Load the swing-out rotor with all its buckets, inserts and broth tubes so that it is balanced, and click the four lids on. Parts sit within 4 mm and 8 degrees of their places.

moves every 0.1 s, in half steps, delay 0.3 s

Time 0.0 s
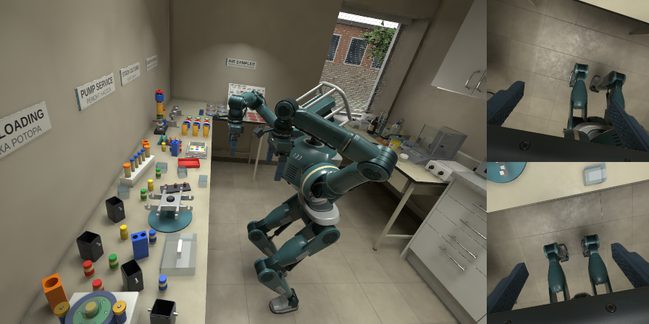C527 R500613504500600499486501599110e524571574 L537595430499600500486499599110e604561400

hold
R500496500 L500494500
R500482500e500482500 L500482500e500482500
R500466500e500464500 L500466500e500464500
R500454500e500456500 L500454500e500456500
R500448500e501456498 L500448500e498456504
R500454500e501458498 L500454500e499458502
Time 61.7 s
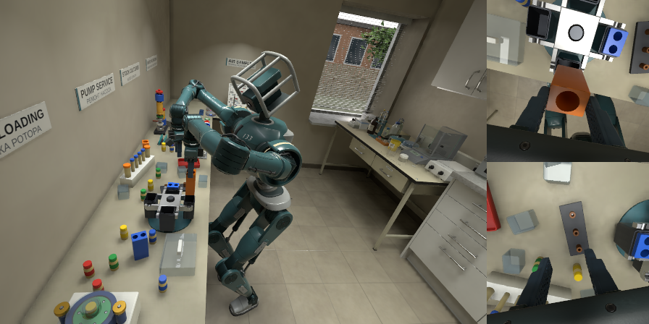C527 R436635515500600500540500409044e442570589 L462627460500600500489500599048e500567394

hold
hold
R491486509500492500500 L502512496
R479474521500484500508 L504522495
R461476539500476500500
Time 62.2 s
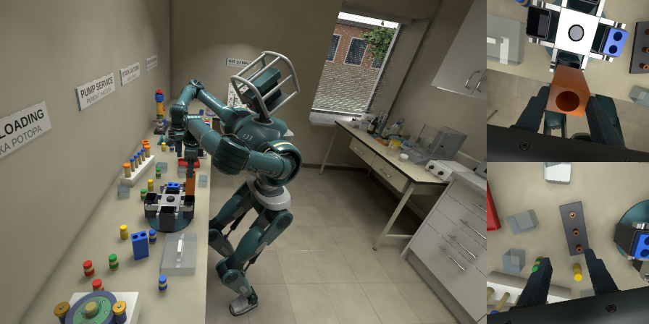C527 R436635514500600500540500409044e442570589 L462627460500600500489500599048e500567394

R447484555500468500500 L500504500
R439492562500466500500
R438498566499466502500
R435500567499464502500
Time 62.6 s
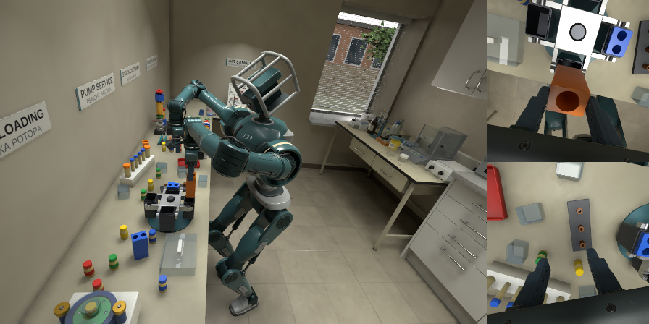C527 R429631521500600500553500415052e445574596 L463630459500600500489500599048e500568393

R438500566502464501500e518516526
R439500564502464501500e517510521
R437500563501464503500
R436500565499464502500
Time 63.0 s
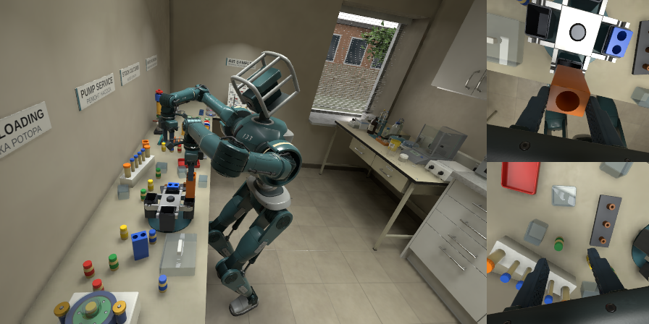C527 R416630536501600499574499432052e450579604 L463630459500600500489500599048e500568393

R435500567500464500500
R435500567502464501500
R436500565501464503500
R438500566501466503500
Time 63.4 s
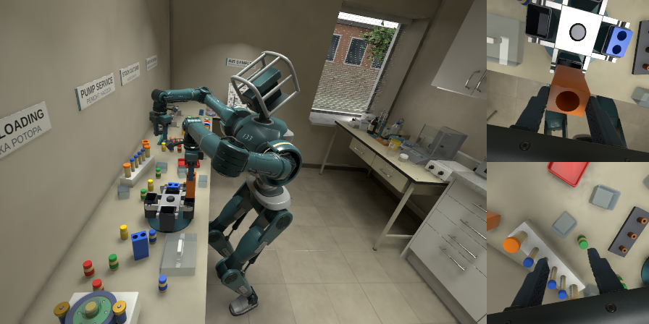C527 R402630551501600499589499455052e452583607 L463630459500600500489500599048e500568393

R438500566502466501500e492494489
R435498567502464501500e484488482
R435498567501464503500
R436508565501464503500
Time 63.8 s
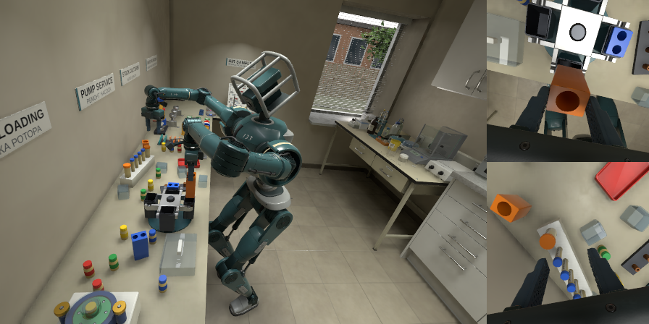C527 R388630566501600500598499479052e451583606 L463630459500600500489500599048e500568393

R440520560502464501500
R450544549502464501500
R464566534501464503500
R482576518501466503500
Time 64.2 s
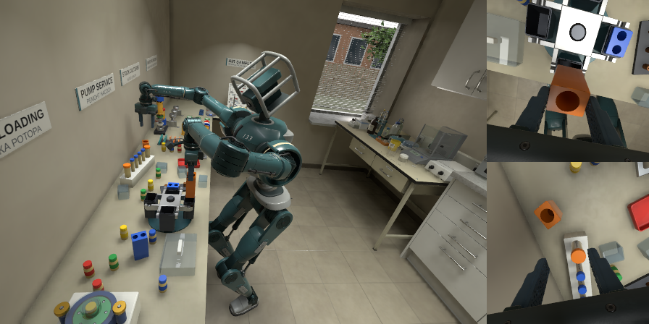C527 R374632581500600499600500507052e445583600 L463630459500600500489500599048e500568393

R495574506500470500500
R500558500500478500500
R499538497500486500500
R501518498
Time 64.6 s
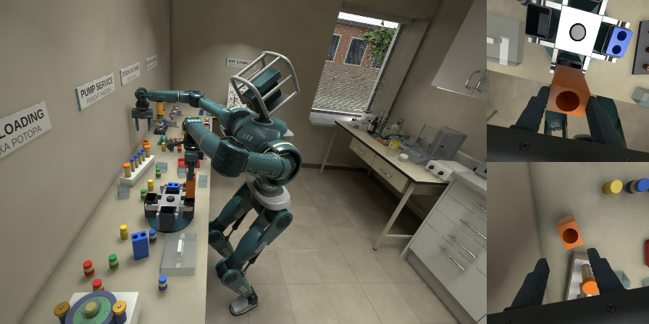C527 R368644587500600500596500530052e443587598 L463630459500600500489500599048e500568393

R501504498500498500500
R500500500
hold
L500500500
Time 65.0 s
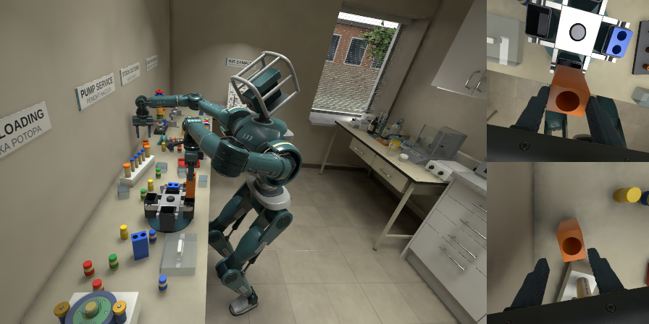C527 R368653587500600500591500541052e442590598 L463630459500600500489500599048e500568393

L498508499
L496518498
L496522498
L496518498
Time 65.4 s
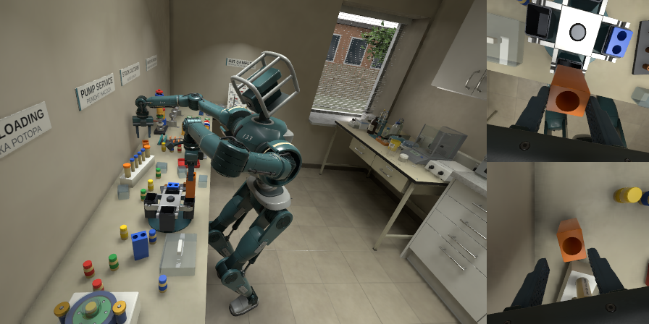C527 R368653587500600500591500541052e442590597 L463631459500600500489500599048e500569393

L498516499
L500516500
L500526500
L500538500
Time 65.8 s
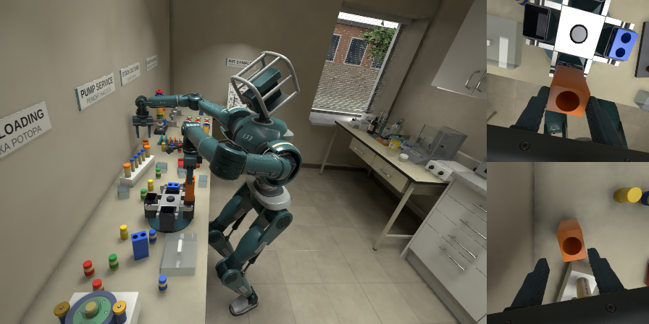C527 R368653587501600500591500541052e442590597 L462635459500600500489500599048e499571393

L498554499
L498564499e488522501
L500564500
L500556500
